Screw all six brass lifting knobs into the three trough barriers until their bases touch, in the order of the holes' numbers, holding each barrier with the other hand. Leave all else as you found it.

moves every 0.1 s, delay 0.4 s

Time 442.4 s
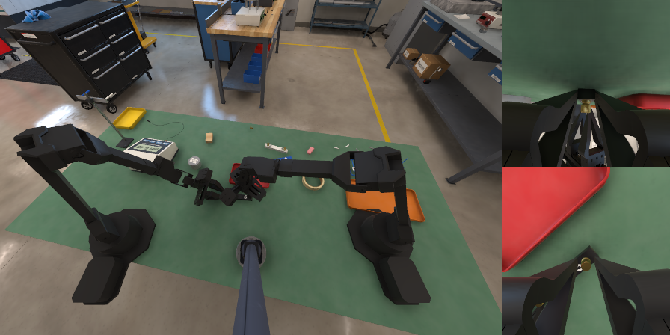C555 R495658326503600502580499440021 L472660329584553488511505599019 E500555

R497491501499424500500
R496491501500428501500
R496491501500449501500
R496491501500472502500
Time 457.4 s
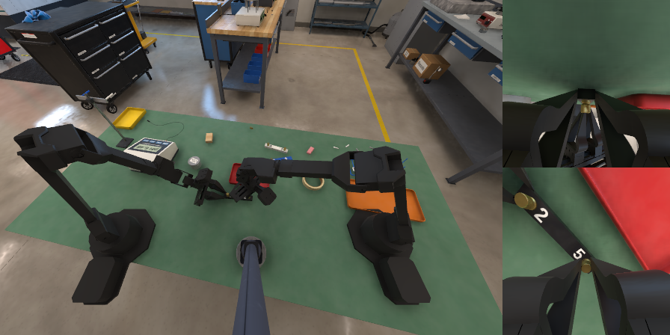C555 R495659326503600502575497566011 L472660329584553488511505599019 E500555

R497489501502577504500
R497490501502577504500
R496490501502577504500
R496490501502577504500
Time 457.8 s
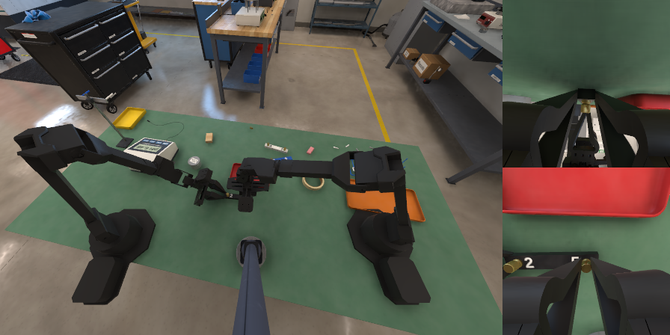C555 R495659326503600502599498484011 L472660329584553488511505599019 E500555

R496490501502577504500
R496490501502577504500
R496490501502577504500
R496490502502577504500
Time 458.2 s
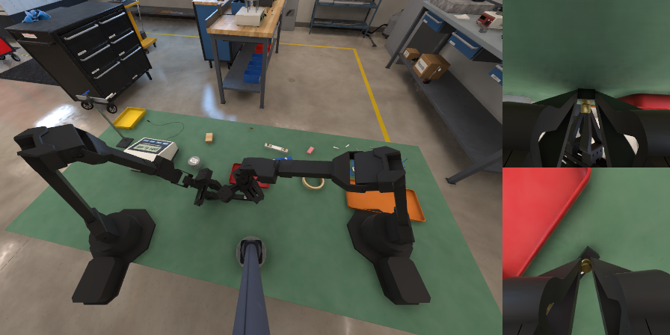C555 R495659326503600502549501413011 L472660329584553488511505599019 E500555

R496490502502577504500
R496490502502577504500
R496490502502577504500
R496490502502578504500
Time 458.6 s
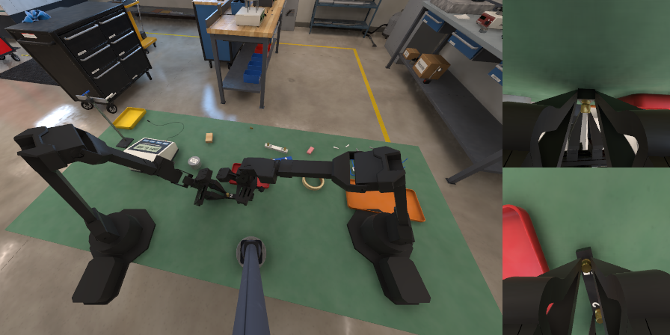C555 R495659326503600502463503407011 L472660329584553488511505599019 E500555

R496491502502578504500
R496491502502577504500
R497491502502577504500
R497490502502577504500
